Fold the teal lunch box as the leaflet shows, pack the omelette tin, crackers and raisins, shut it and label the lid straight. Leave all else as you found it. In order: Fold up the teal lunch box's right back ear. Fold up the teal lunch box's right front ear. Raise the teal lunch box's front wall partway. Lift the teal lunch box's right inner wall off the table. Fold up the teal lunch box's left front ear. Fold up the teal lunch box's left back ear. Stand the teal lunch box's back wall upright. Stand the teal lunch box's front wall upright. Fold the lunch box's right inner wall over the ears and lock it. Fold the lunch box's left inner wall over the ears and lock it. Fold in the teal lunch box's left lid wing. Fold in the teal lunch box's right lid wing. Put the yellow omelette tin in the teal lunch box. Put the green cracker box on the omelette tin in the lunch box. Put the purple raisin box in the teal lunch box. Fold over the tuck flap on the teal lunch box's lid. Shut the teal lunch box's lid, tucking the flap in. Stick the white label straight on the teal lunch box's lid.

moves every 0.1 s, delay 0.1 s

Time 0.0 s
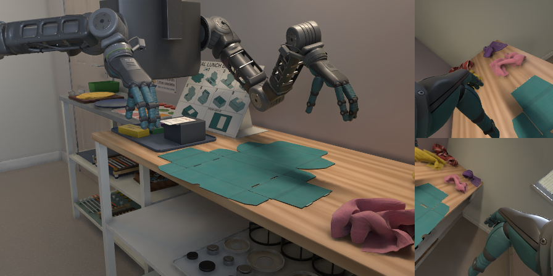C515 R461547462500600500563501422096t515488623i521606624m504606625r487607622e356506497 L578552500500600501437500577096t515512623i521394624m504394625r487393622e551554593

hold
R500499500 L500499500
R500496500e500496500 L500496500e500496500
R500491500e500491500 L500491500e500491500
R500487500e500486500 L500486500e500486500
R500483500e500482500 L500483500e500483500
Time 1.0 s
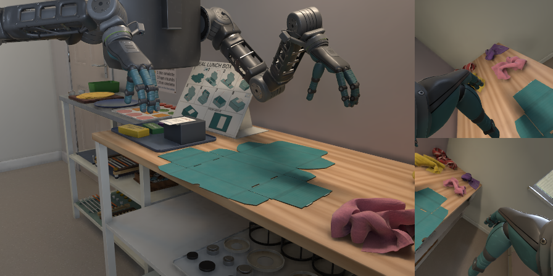C515 R461536462500600500563501422096t515488623i521606624m504606625r487607622e356496497 L578541501500600501437500578096t515512623i521394624m504394625r487393622e551544593

R500476499e500478500 L500476500e501477499
R500480500e500479500 L500480500e500479501
R500479500e500478500 L500479500e500478500
R500479500e500477500 L500479500e500479500
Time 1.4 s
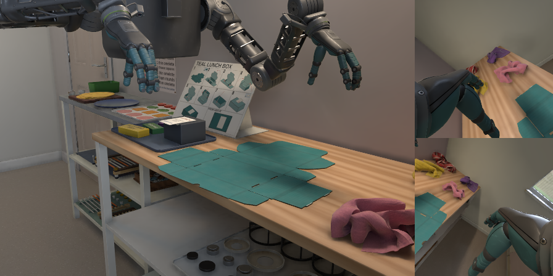C515 R461527462500600501563501422096t515488623i521606624m504606625r487607622e356487497 L578531500500600500437500578096t515512623i521394624m504394625r487393622e551534593

R500479500e500479500 L500480500e500480500
R500481500e500480500 L500481500e499480501
R500477500e500478500 L500478500e500478500
R500477500e500478500 L500477500e500478500
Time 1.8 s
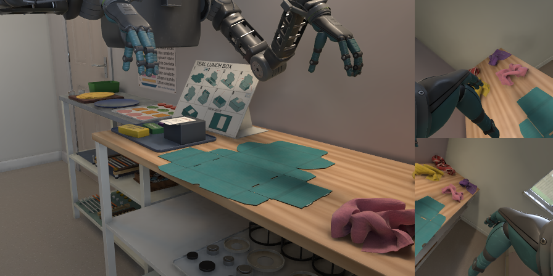C515 R461518462500600500563501422096t515488623i521606624m504606625r487607622e356478497 L578523500500600501437500578096t515512623i521394624m504394625r487393622e551526593

R500478500e500479500 L500478500e500479500
R500481500e500479500 L500480500e500479500
R500480500e500479500 L500481500e500479501
R500479500e500478500 L500479500e500478500
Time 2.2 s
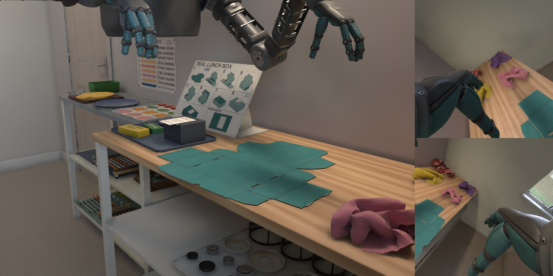C515 R461509462500600500563501422096t515488623i521606624m504606625r487607622e356469497 L578513500500600501437500578096t515512623i521394624m504394625r487393622e551517593

R500478500e500478500 L500477500e500478500
R500478500e500478500 L500478500e500478500
R500478500e500478500 L500478500e500478500
R500478500e500478500 L500479500e500479500
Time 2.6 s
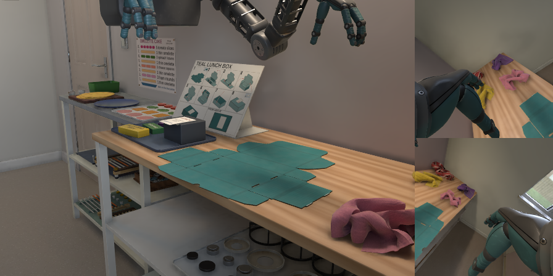C515 R461500462500600500563501422096t515488623i521606624m504606625r487607622e356460497 L578504500500600500437500578096t515512623i521394624m504394625r487393622e551508593

R500478499e500479500 L500478500e500479499
R500480500e500480500 L500479500e500479500
R500479500e500479500 L500478500e500478500
R500479500e500478500 L500479500e500478500
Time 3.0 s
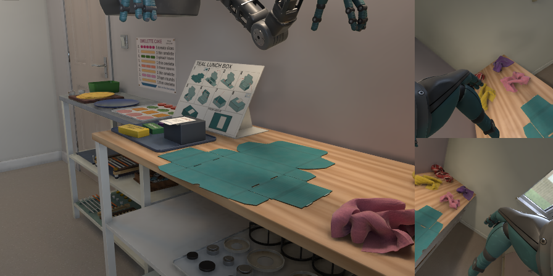C515 R461491462500600500563501422096t515488623i521606624m504606625r487607622e356451497 L578495500500600501437500578096t515512623i521394624m504394625r487393622e551499593

R500479500e500478500 L500480500e500479500
R500479500e500479500 L500480500e500480500
R500480500e500480500 L500480500e500480500
R500480500e500480500 L500480500e500480500
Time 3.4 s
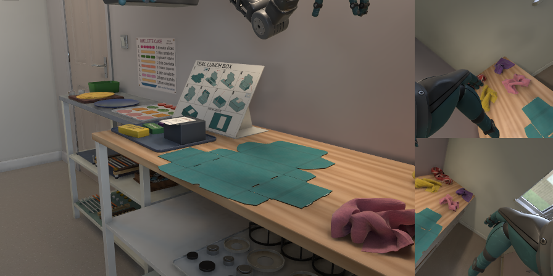C515 R461482462500600500563501422096t515488623i521606624m504606625r487607622e356442497 L578487500500600501437500578096t515512623i521394624m504394625r487393622e551490593

R500483500e500480500 L500483500e499481501
R500487500e499481501 L500487500e499483503
R500492500e499487501 L500491500e499489502
R500496500 Le500495501
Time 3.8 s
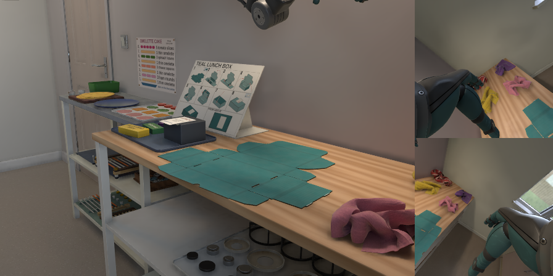C515 R461475462500600500563501422096t515488623i521606624m504606625r487607622e356434497 L578480500500600501437500578096t515512623i521394624m504394625r487393622e551482593

hold
hold
R502512509501496501500 L493510508501502501500e507504512
R505528519503493501500 L484523518502504502500e514508527
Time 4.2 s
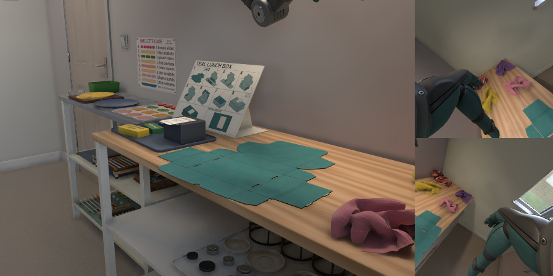C515 R461474462500600500563501422096t515488623i521606624m504606625r487607622e356432497 L578479500500600501437500578096t515512623i521394624m504394625r487393622e551481593

R507544529504491501500 L477537529504504503500e512516538
R508551534504491501500 L472543533503505503500e501523541
R508555537504491502500 L469548535503505504500
R508555539504491502500 L469548536503505504500
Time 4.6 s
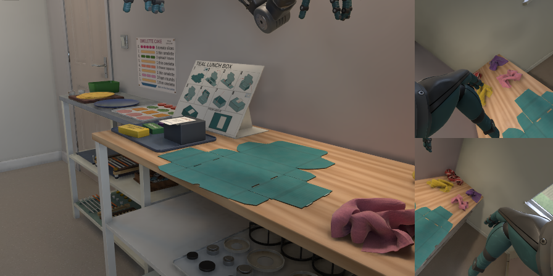C515 R463490472498600505571505430096t515488623i521606624m504606625r487607622e356435497 L569492510497600504442495581096t515512623i521394624m504394625r487393622e554487607

R507554539503491501500 L469546535504504503500
R507554541503491501500 L468546536504504503500
R506553542504491501500 L467546535503505503500
R506552543504491501500 L466545535503505503500
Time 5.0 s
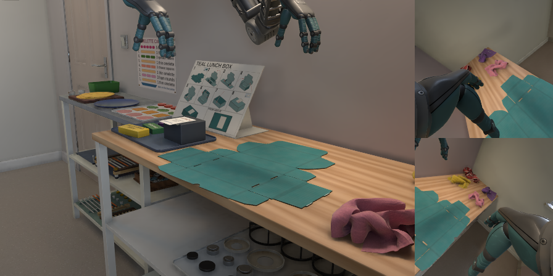C515 R466513489494599509580510440096t515488623i521606624m504606625r487607622e359445497 L555512525493599509447488584096t515512623i521394624m504394625r487393622e548497625

R505550544504491502500 L463544534503505503500
R504549544504491502500 L462543534504505503500
R504545542503491501500 L460541533504505503500
R503540538503491501500 L459539532503504503500
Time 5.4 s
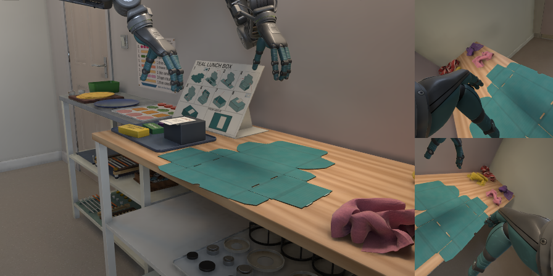C515 R467534507490598514586515452096t515488623i521606624m504606625r487607622e363459499 L540530540490598514454482587096t515512623i521394624m504394625r487393622e541501642

R503531529504491501500 L460536530503504503500
R502522520504492501500 L465532527503505503500
R501511510502495501500 L473524520503505503500
L480518515503504503500
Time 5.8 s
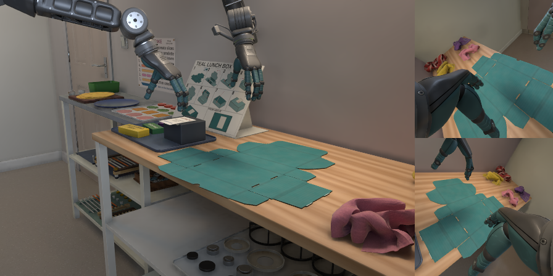C515 R468547520487598518592519464096t515488623i521606624m504606625r487607622e367468502 L523545552487597519461477589096t515512623i521394624m504394625r487393622e534502654

L490509507502503502500
hold
L501500500
hold
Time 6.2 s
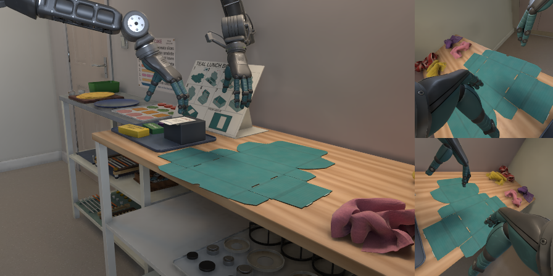C515 R468548521486597518592520466096t515488623i521606624m504606625r487607622e367469502 L518550556485596523466473590096t515512623i521394624m504394625r487393622e533502657

R500500500 L500500500
B501500503
B504500509
B507500517
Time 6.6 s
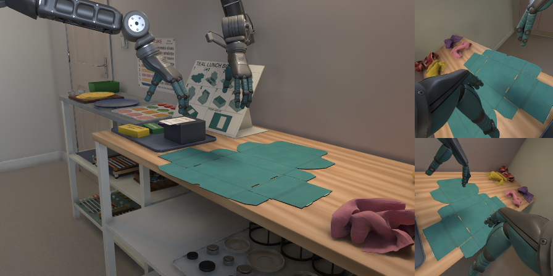C515 R469548521486597518592520466096t515488623i521606624m504606625r487607622e368469502 L518550556485596523465473590096t515512623i521394624m504394625r487393622e533502657

B511500524
B514500531
B517499537
B520498544
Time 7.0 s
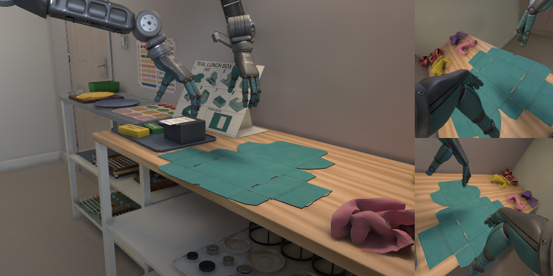C515 R478548519484597517594520473096t515488623i521606624m504606625r487607622e377469493 L524550557483596521459474587096t515512623i521394624m504394625r487393622e532502659

B523498550
B526497555
B530495560
B533493565
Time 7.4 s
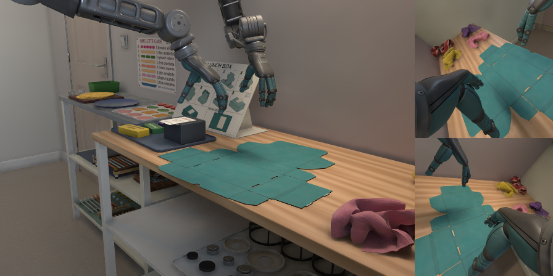C515 R496548516482597514597520488096t515488623i521606624m504606625r487607622e399469476 L536550561480596519446473580096t515512623i521394624m504394625r487393622e529502662

B536490570
B538488574
B541485578
B542482581
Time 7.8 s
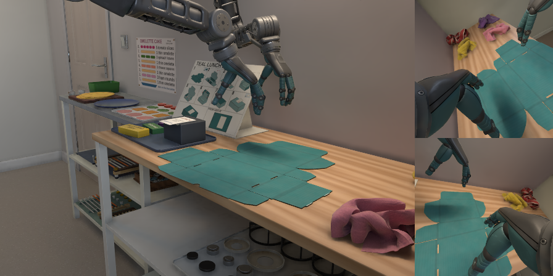C515 R521548512480597510598520508096t515488623i521606624m504606625r487607622e433469455 L551550564477596514431473567096t515512623i521394624m504394625r487393622e524502662

B543478584
B543475586
B543472588
B542469588
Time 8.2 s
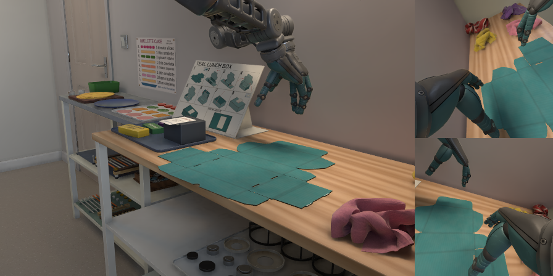C515 R549548510478597505593520531096t515488623i521606624m504606625r487607622e477469434 L566550568474596508417473549096t515512623i521394624m504394625r487393622e515502657

B539465589
B537463589
B534462588
B531461586
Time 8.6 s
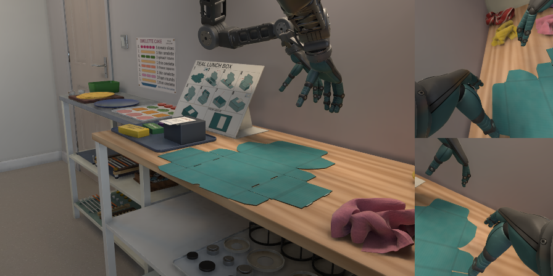C515 R575548512477597499582520554096t515488623i521606624m504606625r487607622e525469420 L576550572473596501407473526096t515512623i521394624m504394625r487393622e505502646

B527460584
B523461582
B520462580
B516463576
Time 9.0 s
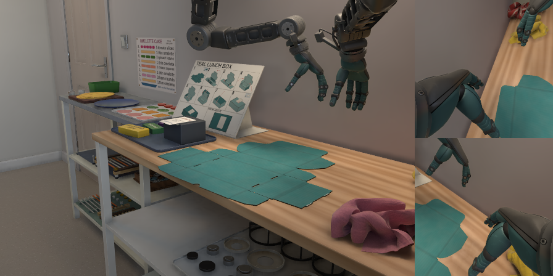C515 R593548516478597494566520572096t515488623i521606624m504606625r487607622e568469415 L580550575473596494404473503096t515512623i521394624m504394625r487393622e494502629

B513465572
B510468567
B508471563
B506473558
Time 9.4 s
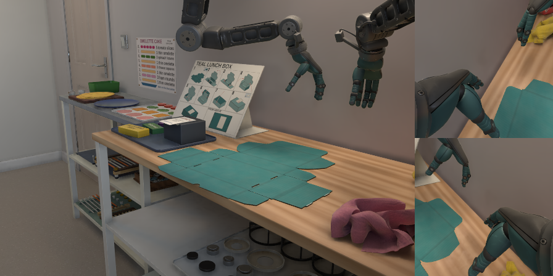C515 R605548522480597489550520584096t515488623i521606624m504606625r487607622e602469418 L580550577475596489405473483096t515512623i521394624m504394625r487393622e484502612

B504476552
B502480546
B501483539
B500486533
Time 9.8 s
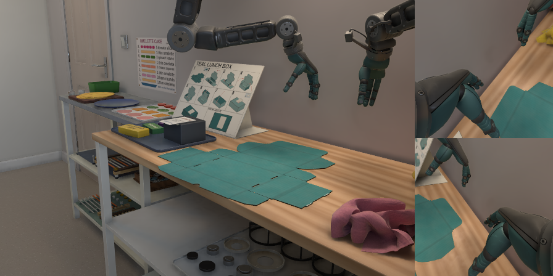C515 R610548526482597486537520591096t515488623i521606624m504606625r487607622e624469424 L577550577477596486409473469096t515512623i521394624m504394625r487393622e477502597

B500489526
B501492520
B500495513
hold
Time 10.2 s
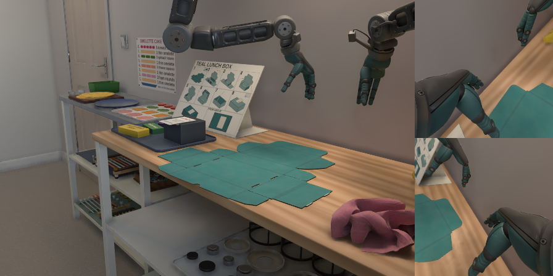C515 R611548529483597485531520593096t515488623i521606624m504606625r487607622e634469429 L575550578478596484411473463096t515512623i521394624m504394625r487393622e474502589

hold
hold
hold
hold
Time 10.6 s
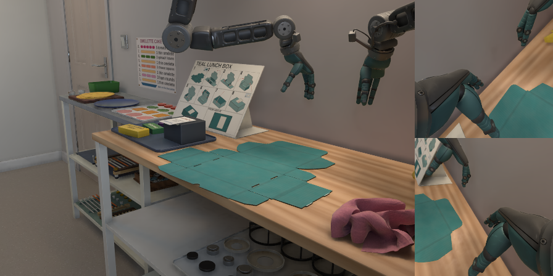C515 R611548529483597485530520593096t515488623i521606624m504606625r487607622e635469429 L575550577478596484411473462096t515512623i521394624m504394625r487393622e473502588

hold
Rm500499500
Ri498500500m500488501r500494501
Ri496500500m500457488r500467498
Ri495500500m502442464r502438474
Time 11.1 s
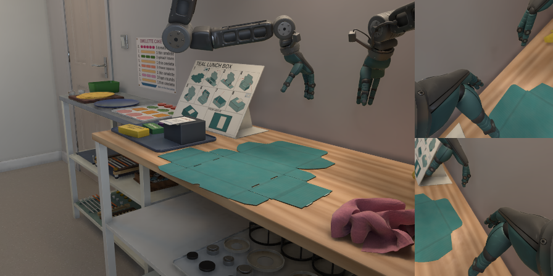C515 R611548529483597485530520593096t515488623i520606624m504599626r487603622e635469429 L575550577478596484411473462096t515512623i521394624m504394625r487393622e473502588

Rm502456455r502445453
Ri498500500m502480465r504470450
Rr501493472
Rm500498493
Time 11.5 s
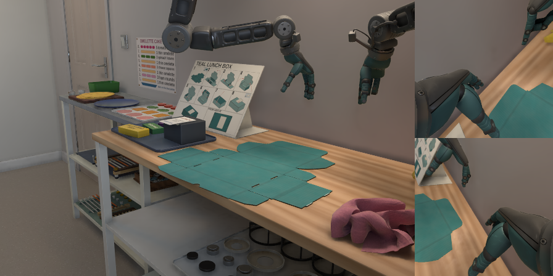C515 R611548529483597485530520593071t515488623i516605624m506544580r490540573e635469429 L575550577478596484411473462096t515512623i521394624m504394625r487393622e473502588

Rm500500496r500500495
Rm500500497 L497501493503503501500
L490502477510509504500
L482504460515514506500
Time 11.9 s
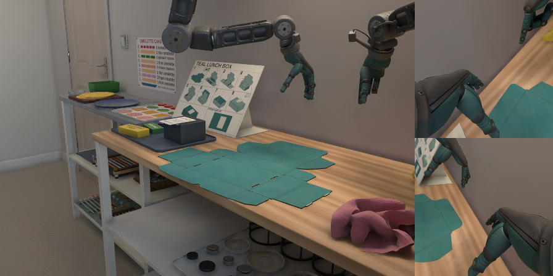C515 R611548529483597485530520593072t515488623i516606624m506544575r490540566e635469429 L574550576476596488411473464096t515512623i521394624m504394625r487393622e473502588

L474505446517516507500
L469507440517516507500
L465509438517516507500
L462511441517516506500
